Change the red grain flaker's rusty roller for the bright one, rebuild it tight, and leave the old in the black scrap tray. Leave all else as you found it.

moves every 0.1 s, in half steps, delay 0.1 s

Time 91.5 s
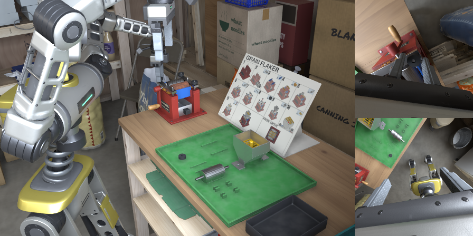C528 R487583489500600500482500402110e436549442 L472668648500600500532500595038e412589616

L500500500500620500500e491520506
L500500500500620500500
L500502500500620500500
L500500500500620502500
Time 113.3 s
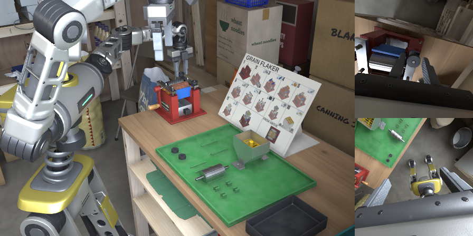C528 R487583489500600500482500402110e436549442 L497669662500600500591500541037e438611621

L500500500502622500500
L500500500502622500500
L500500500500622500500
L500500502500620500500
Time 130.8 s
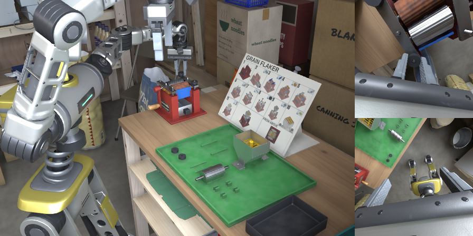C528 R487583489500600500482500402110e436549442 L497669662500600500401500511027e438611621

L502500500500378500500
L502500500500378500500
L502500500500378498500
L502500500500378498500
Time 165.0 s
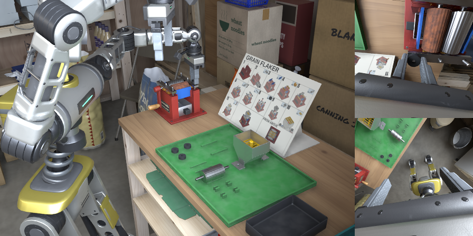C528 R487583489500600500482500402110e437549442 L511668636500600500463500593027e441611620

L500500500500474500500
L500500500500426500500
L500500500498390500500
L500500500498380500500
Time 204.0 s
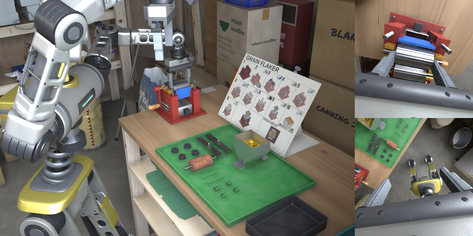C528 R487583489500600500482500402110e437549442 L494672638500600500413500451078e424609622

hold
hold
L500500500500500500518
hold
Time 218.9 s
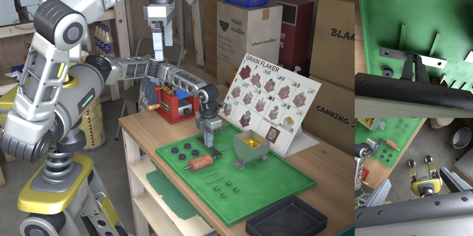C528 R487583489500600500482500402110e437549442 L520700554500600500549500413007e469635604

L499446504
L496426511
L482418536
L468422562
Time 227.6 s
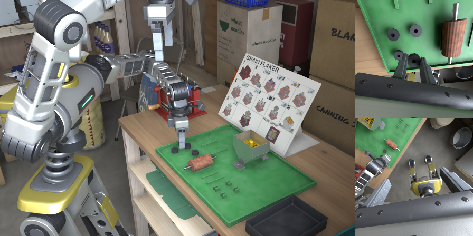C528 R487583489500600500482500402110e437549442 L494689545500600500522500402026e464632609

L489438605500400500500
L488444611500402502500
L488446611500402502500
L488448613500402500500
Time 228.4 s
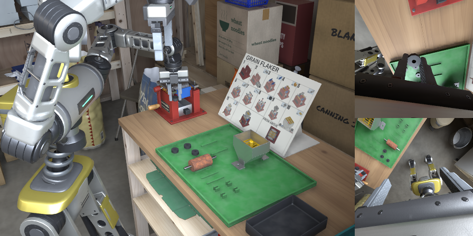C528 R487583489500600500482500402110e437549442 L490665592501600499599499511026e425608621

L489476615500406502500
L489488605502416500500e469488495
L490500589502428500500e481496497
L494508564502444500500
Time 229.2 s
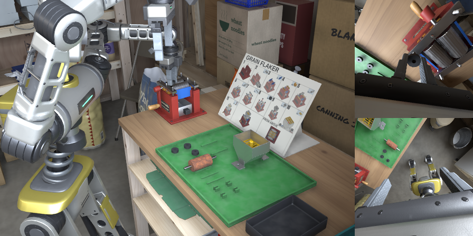C528 R487583489500600500482500402110e437549442 L487663622500600499552501586026e415603620

hold
hold
L502504500
L502508500
L502518500
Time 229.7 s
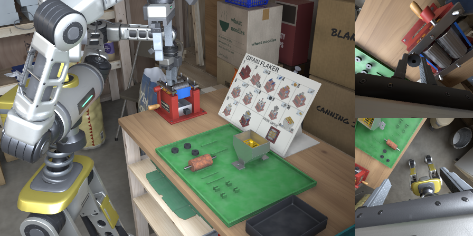C528 R487583489500600500482500402110e437549442 L487663622500600500551500586026e415603620

L500526500
L500524500
L500516500498508500500
L500508500500548500500
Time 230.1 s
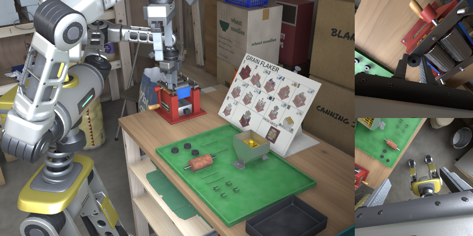C528 R487583489500600500482500402110e437549442 L487667622500600500551500586026e415603620

L500502500500590500500e500510502
L500502502500612500500
L502502502500616498500
L502502502500616500500
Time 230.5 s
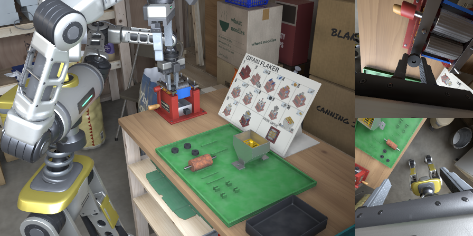C528 R487583489500600500482500402110e437549442 L487668622500600500589500546026e415604620

L502502502500616500500e498504500
L502502502500616498500
L504502501500616498500
L504502501500616498500e502510502
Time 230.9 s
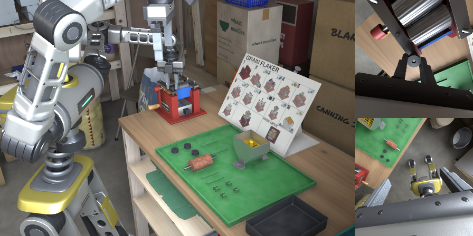C528 R487583489500600500482500402110e437549442 L487668622500600500593500464026e415605620

L504502501500616498500
L504502501500616498500
L506502501500616498500
L506502499500616498500
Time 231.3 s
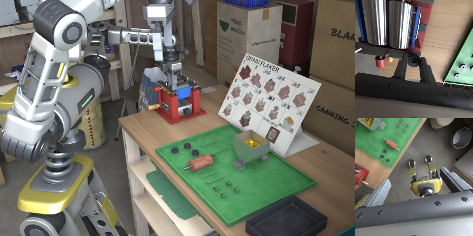C528 R487583489500600500482500402110e437549442 L487668622499600500534500406026e415606621

L506502499500618498500e502510502
L506502499500618498500
L506502497500616498500
L504502497498616498500
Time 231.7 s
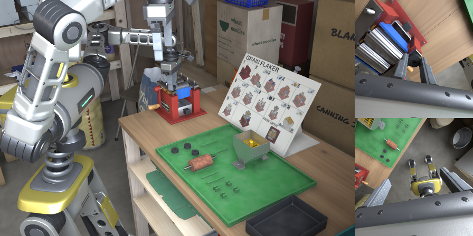C528 R487583489500600500482500402110e437549442 L487668622499600500451500413026e415606621

L504502497498616498500e498504500
L504502497500616498500
L504502497498618500500
L503502495498618500500e502510502
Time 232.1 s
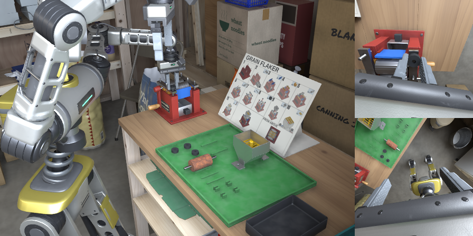C528 R487583489500600500482500402110e437549442 L487668622500600500402500480026e415607621

L501502496500616500500
L501502496500616500500
L502502498498616500500
L502502498498616500500
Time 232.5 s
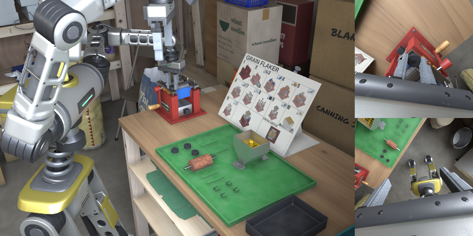C528 R487583489500600500482500402110e437549442 L487668622500600500421500561026e415608621

L500502498500610500500e498506500
L500502498500570500500
L500502498500526500500
hold
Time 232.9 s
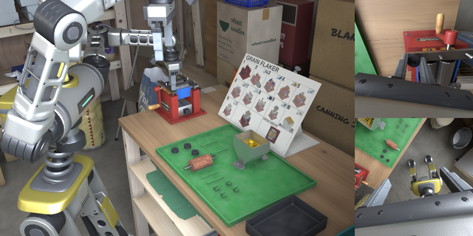C528 R487583489500600500482500402110e437549442 L487669622500600500480500598026e415608621

hold
L500502498500500500511
hold
hold
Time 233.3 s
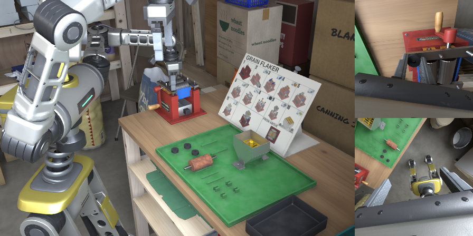C528 R487583489500600500482500402110e437549442 L487669622500600500482500598036e415608621

hold
L500500500500492500500
L500500500498450500500
L500500500498404500500
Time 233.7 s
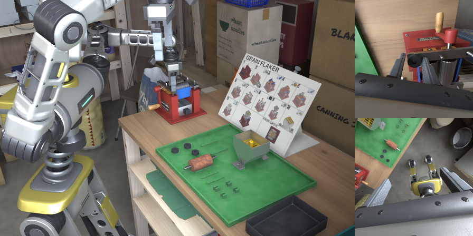C528 R487583489500600500482500402110e437549442 L487669622500600500480500598037e415608621

L500500500500382500500e500500500
L500498500500378500500
L502498500500378500500
L500500502500378500500
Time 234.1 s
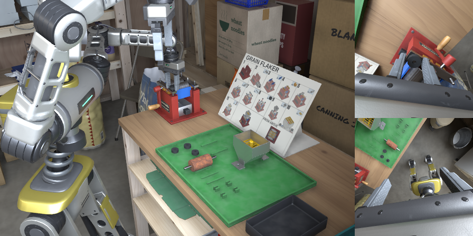C528 R487583489500600500482500402110e437549442 L487669622500600500417500556037e415608621

L500500500500380500500e500502500
L500500500500380500500
L502500500500378500500
L500500500500378500500
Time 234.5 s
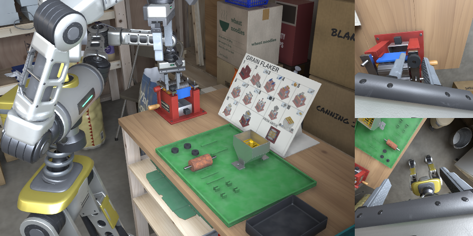C528 R487583489500600500482500402110e437549442 L487669622500600500404500470037e415607621

L500500500500378500500e500498500
L500498500500378500500
L500500500500378500500
L500500500500378500500e500500500
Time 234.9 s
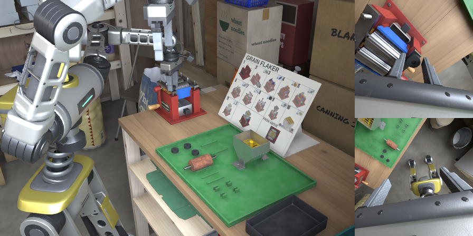C528 R487583489500600500482500402110e437549442 L487668622500600500464500407037e415606621

L500500500500380500500
L500500500500380500500
L500500500500378500500
L500498500500378500500e500500500
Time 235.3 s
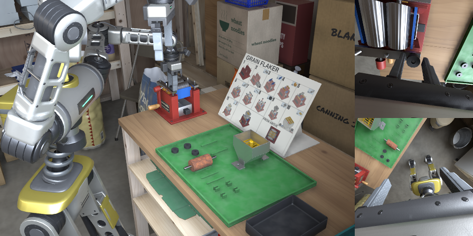C528 R487583489500600500482500402110e437549442 L487669622500600500550500413037e415605621

L500498500500378500500
L500500500500378500500
L500500500500378500500e500498500
L502500500500378500500
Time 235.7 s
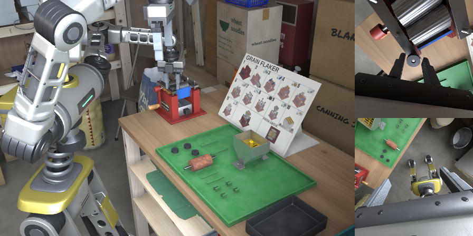C528 R487583489500600500482500402110e437549442 L487668622500600500599500485037e415604620

L502500500500380500500
L500500500500380500500
L500500500500378500500e500498500
L500500500498386500500
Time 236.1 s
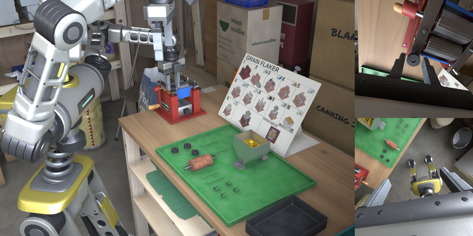C528 R487583489500600500482500402110e437549442 L487668622500600500574500568037e416603620

L500500500498428500500
L500500500500472500500
L500498500
hold
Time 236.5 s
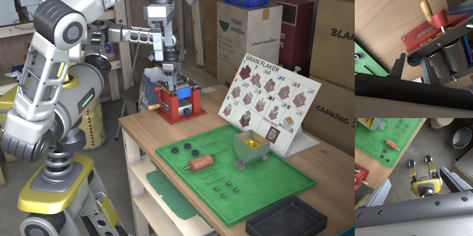C528 R487583489500600500482500402110e437549442 L487668622500600500527500596037e416603620

hold
hold
L500500500500502500463
hold
L500500500500500500500
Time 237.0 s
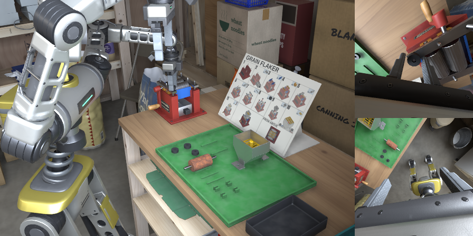C528 R487583489500600500482500402110e437549442 L487668622500600500528500596028e416603620

hold
L500500500500526500500
L500500500500574500500
L500500500500608500500e502510502
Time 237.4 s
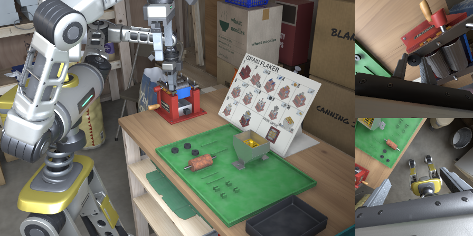C528 R487583489500600500482500402110e437549442 L487668622500600500534500594028e416603620

L500500500500620500500
L500500502500622500500
L500500502500622500500
L502500502500622500500e502508502
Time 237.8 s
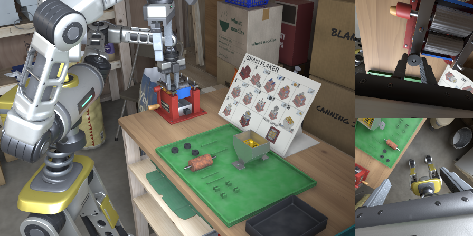C528 R487583489500600500482500402110e437549442 L487668622500600500593500537028e416604620

L502500502500622498500
L502500502500622498500
L504500501500622498500e498504500
L504500501500622498500
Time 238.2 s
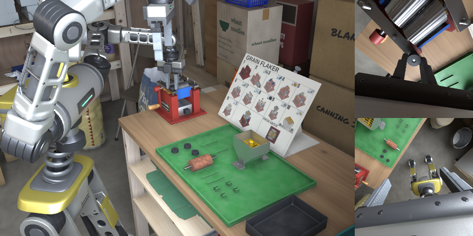C528 R487583489500600500482500402110e437549442 L487668622499600499587500451028e415604621

L504500501500622498500
L506500501500622498500e502510502
L506500501500622498500
L506500501500622498500
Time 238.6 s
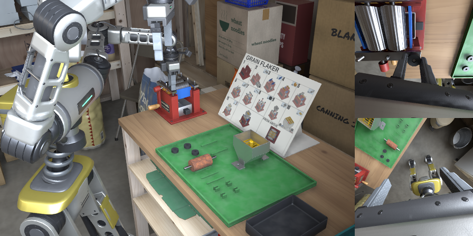C528 R487583489500600500482500402110e437549442 L486668622499600500516500401028e415606621

L506500499500622498500
L506500499498622498500e498504500
L506502499498622498500
L506500497498622498500
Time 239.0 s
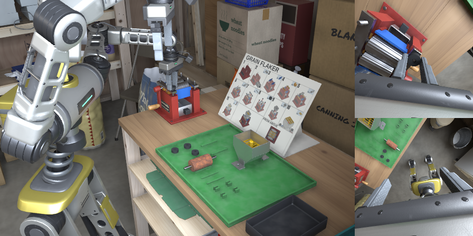C528 R487583489500600500482500402110e437549442 L486668622499600500433500426028e415606621

L506500497498622498500e502510502
L504502497498622498500
L504500497498622500500
L504502497500622500500
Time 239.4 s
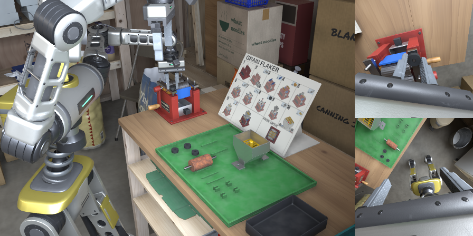C528 R487583489500600500482500402110e437549442 L487668623500600500400500506028e415607621

L503502495500622500500e498504500
L502502498500622500500
L502502498498622500500
L502500498500596500500
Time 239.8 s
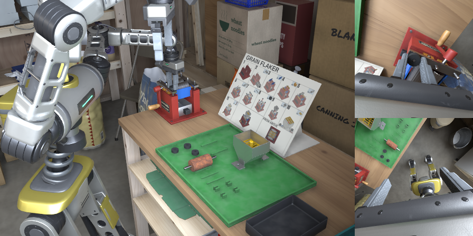C528 R487583489500600500482500402110e437550442 L487668622500600500442500582028e415608621

L500500498500548500500e496506501
hold
hold
hold
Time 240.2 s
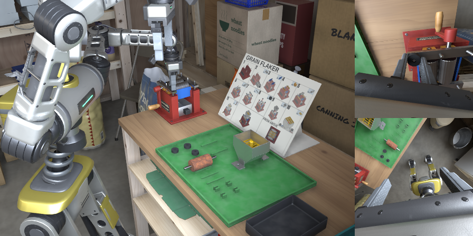C528 R487583489500600500482500402110e437549442 L487668622500600500482500598028e415608621

L500500498500500500510
L500500498500500500509
hold
hold
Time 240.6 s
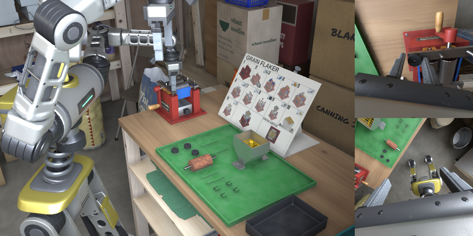C528 R487583489500600500482500402110e437549442 L487668622500600500482500598038e415608621

L500500502500472500500
L500500502500426500500
L500500500500392500500
L500500500500380500500e500500500
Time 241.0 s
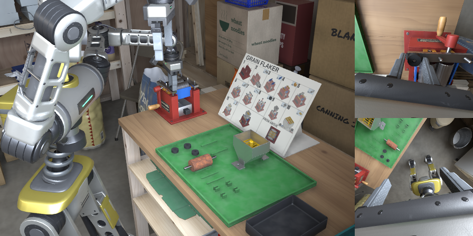C528 R487583489500600500482500402110e437549442 L487668622500600500459500591037e415608621

L500500500500378500500
L500500500500378500500
L500500500500378500500e500498500
L500500500500378500500
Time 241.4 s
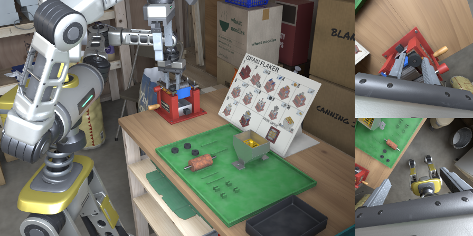C528 R487583489500600500482500402110e437549442 L487668622500600500403500525037e415607621

L500500500500378498500
L500500500500378500500e500498500
L500500500500378500500
L502500500500380500500
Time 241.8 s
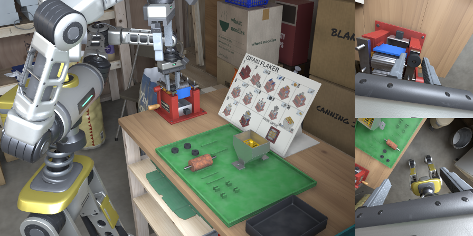C528 R487583489500600500482500402110e437549442 L487668622500600500420500440037e415606621

L500500500500380500500e500500500
L500500500500378500500
L500500500500378500500
L500500500500378500500
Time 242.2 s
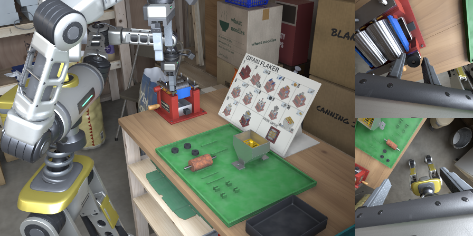C528 R487583489500600500482500402110e437549442 L487668622500600500496500400037e416606621

L500500500500378500500e500502500
L500500500500378500500
L500500500500378500500
L500500500500378500500
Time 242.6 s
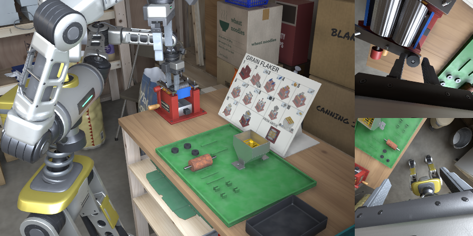C528 R487583489500600500482500402110e437549442 L487668622500600500576500435037e416606621

L500500500500380500500e500498500
L500500500500380500500
L500500500500378500500
L500500500500378500500
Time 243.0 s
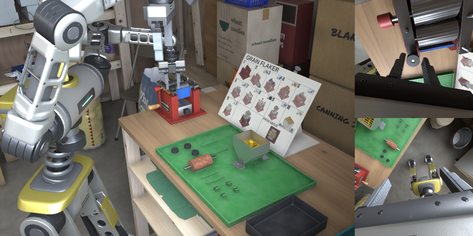C528 R487583489500600500482500402110e437549442 L487668622500600500598500518037e416604620

L500500500500378500500e500500500
L500500500498378500500
L500500500498406500500
L500500500500454500500
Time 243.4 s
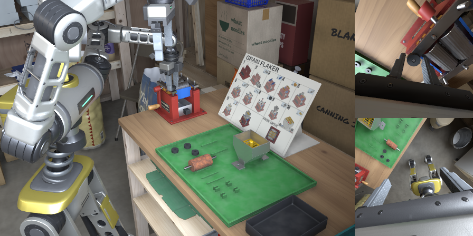C528 R487583489500600500482500402110e437549442 L487668622500600500547500588037e416603620

L500500500500488500500
hold
hold
L500500500500500500500
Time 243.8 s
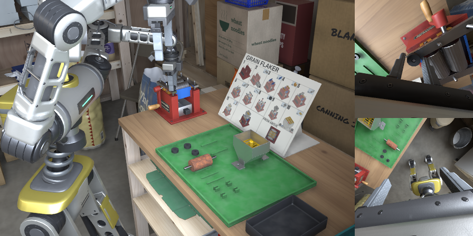C528 R487583489500600500482500402110e437549442 L487669622500600500528500596037e416603620

L500500498500500500463
hold
L500500500
hold
L500500500500508500500
